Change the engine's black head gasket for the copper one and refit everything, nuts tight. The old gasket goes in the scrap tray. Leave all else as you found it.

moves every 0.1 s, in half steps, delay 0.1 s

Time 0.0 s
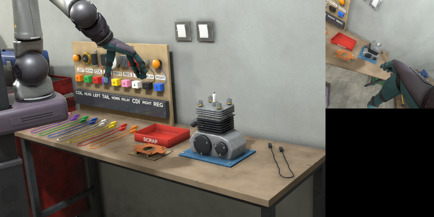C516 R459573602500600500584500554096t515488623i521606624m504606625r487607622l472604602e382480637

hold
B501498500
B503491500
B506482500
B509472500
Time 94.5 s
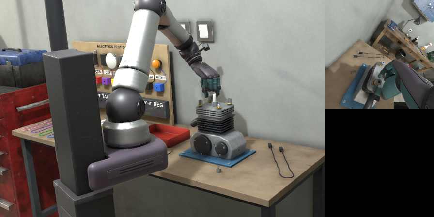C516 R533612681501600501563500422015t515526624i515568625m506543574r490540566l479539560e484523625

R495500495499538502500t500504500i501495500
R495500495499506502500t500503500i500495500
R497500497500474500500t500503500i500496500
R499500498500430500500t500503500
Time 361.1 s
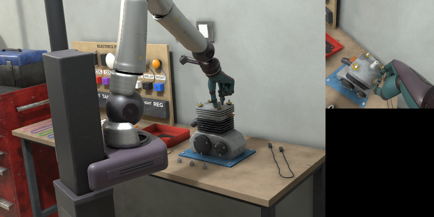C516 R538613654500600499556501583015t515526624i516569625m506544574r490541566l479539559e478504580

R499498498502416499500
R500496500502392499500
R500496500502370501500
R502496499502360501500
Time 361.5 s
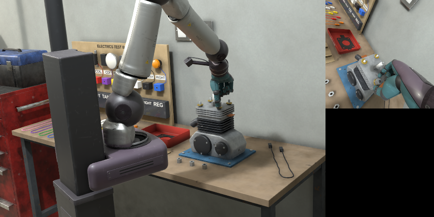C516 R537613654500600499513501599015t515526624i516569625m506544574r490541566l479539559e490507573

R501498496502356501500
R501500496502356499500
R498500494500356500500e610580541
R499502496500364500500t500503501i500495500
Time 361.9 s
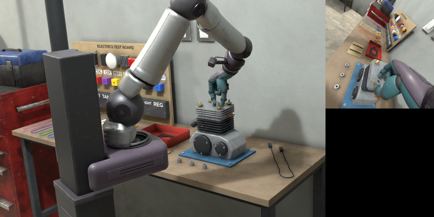C516 R537612654500600501439500579015t515526624i516569625m506544574r490541566l479539559e511518569

R499502496498402501500
Rt500504500i500495500
R499500496498484499500t500505500i500495500
R499500496498510499500t500503499i500497499
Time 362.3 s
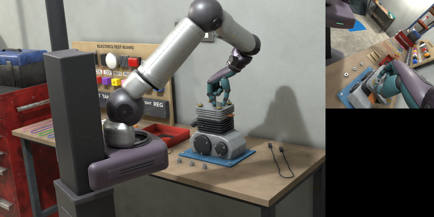C516 R538612654500600500408500539009t516530625i516564626m506544574r490541566l479539559e523528576

R499500498500552500500t500509497i501491497m500500498r500500499l500501499
R499500498500592500500t501515495i502486495m500500497r500500497l500501498
R499498498500624500500t502519494i503482494m500500497l501500497
R499498498500638500500m500500497r500500497l501500497
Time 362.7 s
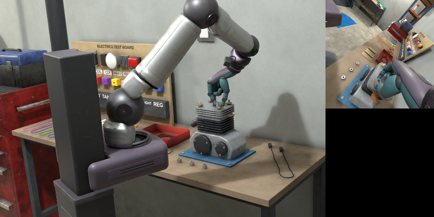C516 R538613654500600500423500564004t515533624i516560624m506544572r490541564l479539557e519525574

R499498498500642500500t503519494m500500497r500500497
R499500496500642500500m500500497r500500497l500500498
R499500496499638498500m500500497r500500497l500500498
R499500496499632498500t504517494i502485494m500500497l500500498
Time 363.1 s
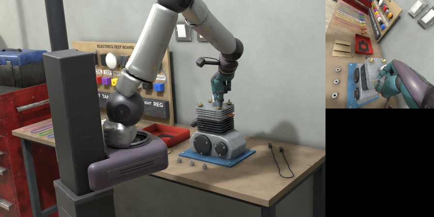C516 R538612654499600499489501599004t514533624i517559625m506544569r490540560l479539554e502513569

R499500496501614498500t504516495i501486495m500500497r500501497l500501498
R499500496501590498500m500500497
R499498496501572498500t504515495m500500497l500501499
R499500496500560500500i502486495m500501498r499501498l500501499
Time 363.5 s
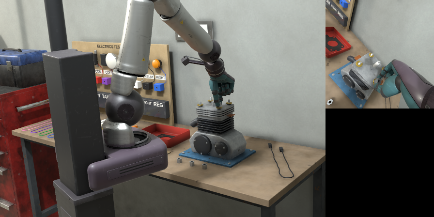C516 R538613654500600499548501588004t515533624i516560625m506544565r490541558l479540552e484505577

R498500499500556500500i502487495m500501498e446494539
R498500499500556500500
R498500499499556498500e457498534
R498498499499556498500t503516494i503484494r500501499l500501500
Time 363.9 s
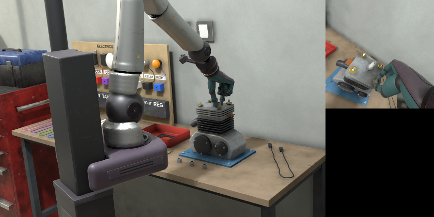C516 R538613654499600500573501569004t516533624i516560625m506545563r490542556l478541551e474504583

R499498498499556498500t503517494i503483493
R499498498499556498500i503482493
R499498498499570498500r500501500
R499498498499590498500
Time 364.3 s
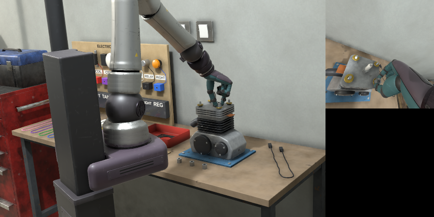C516 R538613654499600500590501544004t515534624i516560625m506545562r490543556l478542551e469504588

R499498498499614498500
R499498498499630498500
R499498498499638498500
R499498498499642498500e502546617
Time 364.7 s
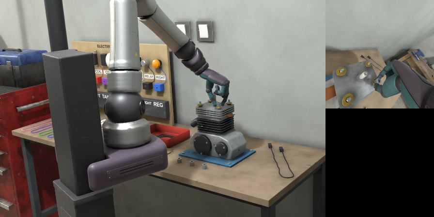C516 R538613654500600500599500485004t516533624i516560625m506545562r490543556l478542551e467506598

R498498499498644501500
R498498499498644501500
R498498499499644502500
R498498499501644502500
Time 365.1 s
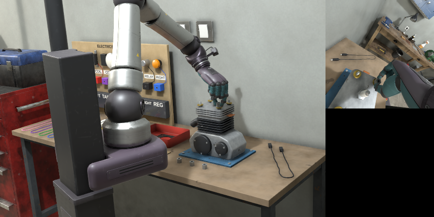C516 R538613654501600500560500420004t515533624i516559625m507545562r490543556l478542551e468513616

R498498499501628502500
R498498499501586502500
R498498499499546502500
hold
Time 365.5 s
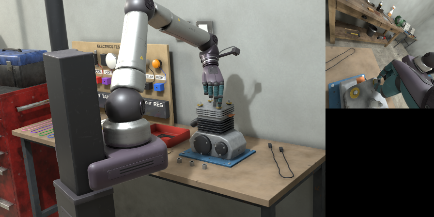C516 R538613654501600500500500400004t515533624i516559625m507545562r490543556l478542551e474523628

hold
hold
R499498498t502516495i502486495
R499498498502496501500t501507498i501494498
R499498498502484499500t500499500i500501500
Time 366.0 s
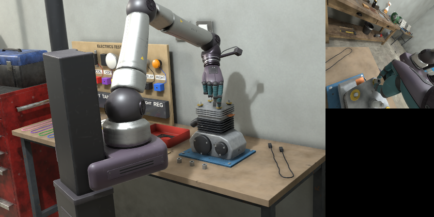C516 R537613654500600499496499400004t516533624i516559625m507545562r490543556l478542551e476524629

R499498498502464499500t500497500i500502500
R499498496500426500500t500495500i500504500
R499498496500390500500t500496500
R499498496500364500500
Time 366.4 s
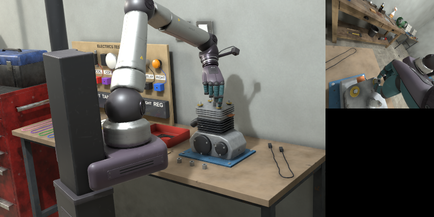C516 R538613654500600500512500401009t516530624i516563625m506545562r490543556l478542551e473522627

R499498498500352500500t500498500i500502500m500499504r500498503l501498502
R499500498500348500500i500502500m500498507r500499503l500499503
R499500498500346500500i500502500m500499508r500498506l501498505
R498500499500346500500m500500506r500500504l500499504
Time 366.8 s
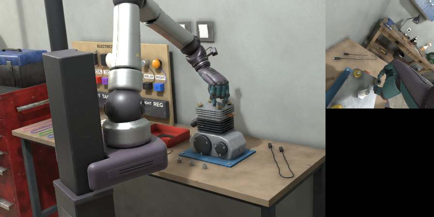C516 R538613654499600500577501436013t515527624i516566625m507544566r490542558l478541553e467512613

R496498499500350500500m500500505r500499503
R496498499501372498500t500499500i500501500m500500502r500500502l500500502
R497498497501396498500m500500502r500500502
R499498496502418499500r500500502l501500502
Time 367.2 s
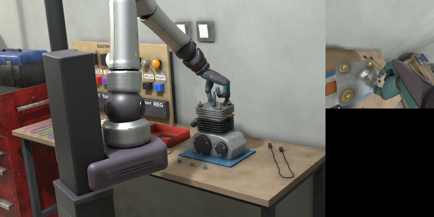C516 R538613654499600499599501512014t515526624i516567625m507543573r490541563l478540557e466505596

R499498496502428499500r500500502
R501498498502434499500
R501498498502438499500r500499501l500500501
R503496497502442499500r500499501
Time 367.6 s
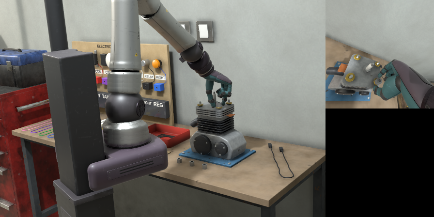C516 R537613654499600499585501553015t515526624i516568625m507543574r490541565l479540559e469504588

R501496498502444499500e545502459
R501496498502444499500
R499498498502442499500e548506464
R499498498502434499500
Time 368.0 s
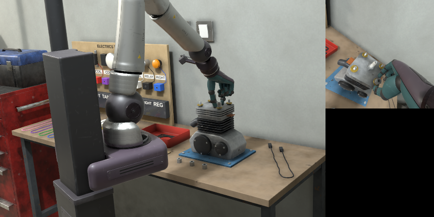C516 R537613654500600499564501577015t515526624i516568625m507543574r490540566l478539560e476504582

R499498498502422499500
R500496500502412499500
R502496499502394499500
R502496499502376499500
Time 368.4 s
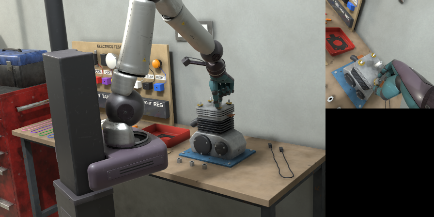C516 R537613654500600499530501595015t515526624i516568625m507543574r490540566l478539560e487506575

R501498498502360499500
R499498496502352501500
R499500496501348502500
R499500496500348500500t500501500
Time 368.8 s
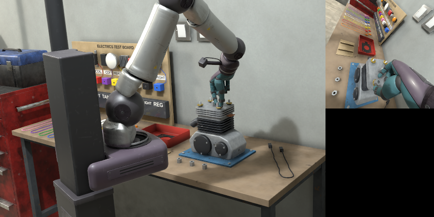C516 R538612654500600500461500592015t515526624i516568625m507543574r490540566l478539560e506515571

R501502496498380501500t500504500i500492500
hold
R499502496498480501500i500496500
R497500497500518500500t500503500i500497500
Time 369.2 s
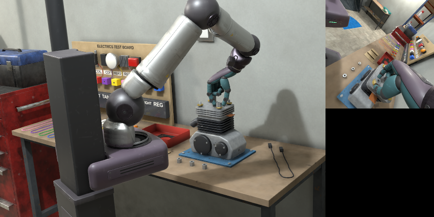C516 R538612654500600500411500545009t515529624i516563625m507543574r490540566l478539560e521526576

R497500497500560500500i500501500
R499498498500600500500t500503500
R499498498500630500500t500501500i500498500
R499498498500646500500t501508498i501490497m500500498r500500498l500500499
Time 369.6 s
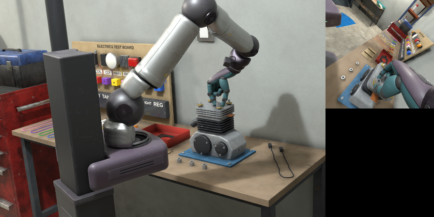C516 R538613654500600500423500564007t515531624i516562625m507543574r490540566l478539560e517523573

R499500496500652500500t502516495i503483494m500500497r500500497l501500497
R499500496500652500500t503519494i503481493m500500497
R501500496500636500500t503520493m500500497r500500497l501501497
R499500496499610498500m500500497r500500497
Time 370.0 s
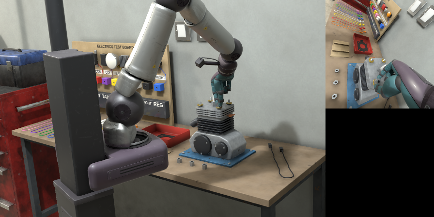C516 R538613654499600499492500600005t514532624i516559625m507543571r490540563l479540557e498511571

R499500496499586498500t503518494m500500497l500500498
R499500496499574498500m500500497r500500497l500500498
R499500496499568498500
R497500497501564498500m500500497r500501497l500501498
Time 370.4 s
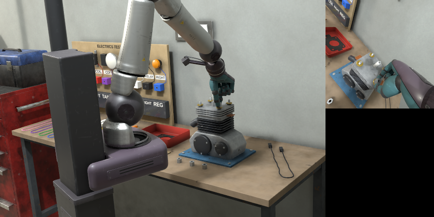C516 R538613654499600499546501589004t514533624i516560625m507544568r490540560l479540555e483505578

R497500497502558499500e446494539
R497500497502556499500m500500497l500501498
R497500497500556500500m500501498r500501499l500501498e461500533
R497498497498556499500
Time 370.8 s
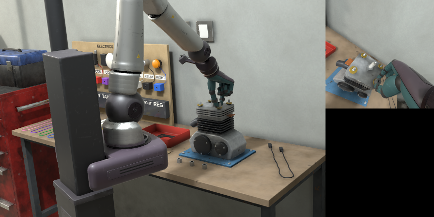C516 R538613654499600500572500569004t514533624i516560625m507544565r490541558l478541552e473504584

R499500496498564499500
R499500496498576499500m500501499r499501499
R499498496499588498500
R499498496499604498500e474516573
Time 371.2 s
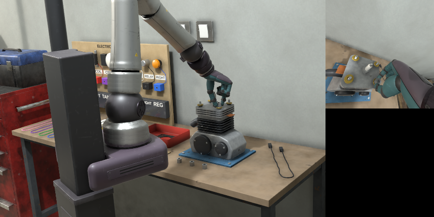C516 R538613654499600500591501541004t514533624i516560625m507545563r490542557l478542551e468504590

R499498498499624498500
R499498498498640499500
R498498499498648499500
R498498499498652499500
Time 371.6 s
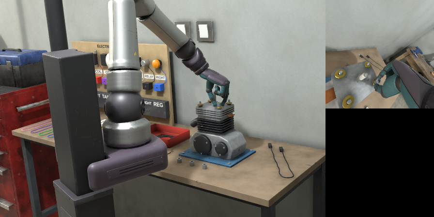C516 R538613654499600501598501480005t515533624i516560625m507545562r490542556l478542551e465507602

R498500499498652499500t502516495i503483494r500501499
R498500499498652501500
R498500499500652500500t502515495i503484494
R498500499501628502500i503485494
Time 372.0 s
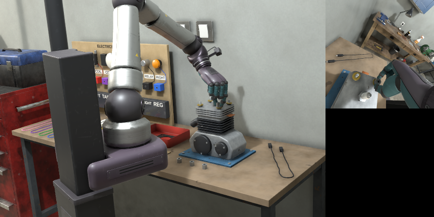C516 R538613654501600500551500414005t515532624i516559625m507545562r490543556l478542551e467517621

R498498501501582502500t502514496i502486495
R498498501501540502500t502513496
Rt503515495i502484494
Rt502513496i502486495
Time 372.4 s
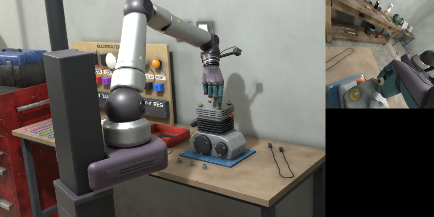C516 R537613654500600500497500400005t515532624i516560625m507545562r490543556l478542551e473524630

Rt502514495i503484494
R499500498t501511497i501488496
Rt500504499i500496499
R499500498500498500500t500499500i500501500
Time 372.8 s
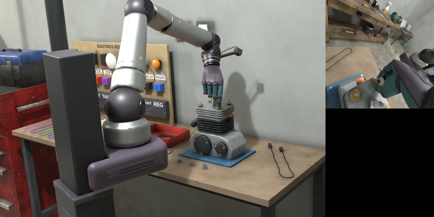C516 R537613654500600500495500400005t515532624i516560625m507545562r490543556l478542551e474525631

R499498498500492500500t500497500i500503500
R499500498500482500500t500495500i500505500
R499498496500446500500t500494500i499506500m500499505r500498504l500498504
R501498496500408500500t500496500m500498507r500499504l500499503
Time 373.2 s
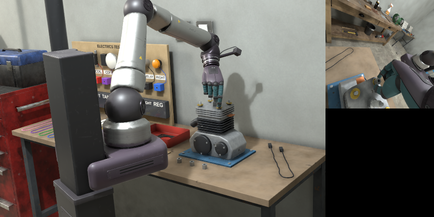C516 R537613654500600500501500400012t515528624i516565625m507545563r490543556l478542551e473524630

R499498496500376500500m499498507r500498507l501498506
R499498496500362500500m499498504l501500503
R499498498500356500500m500499503r500500504l500500503
R499498498500354500500m500500502r500500502l500500502
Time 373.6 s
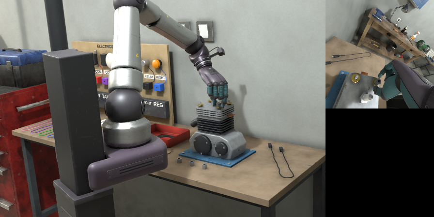C516 R538613654500600500560500420015t515526624i515568626m506542570r490540563l479540557e467517621

R499498498500354500500i500499500m500500502r500500502
R498498499500358500500m500501502
R498498499500368500500r500500502l501500501
R497498497502380499500m500501502
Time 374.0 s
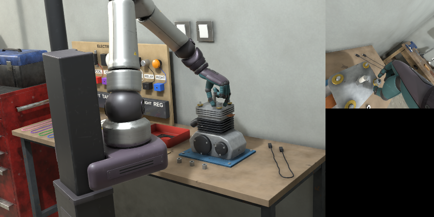C516 R538613654499600499599501487015t515525624i515568626m506543573r490541565l478540558e464508604

R497500497502394499500l500499501
R499498496502412499500l500499501
R501498498502430499500
R503496497502440499500
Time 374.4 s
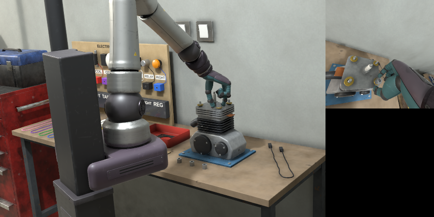C516 R537613654499600499591501543015t515525624i515568626m506543574r490541566l478539560e467504592

R501498498502444499500
R501496498501448498500
R501496498501460498500
hold
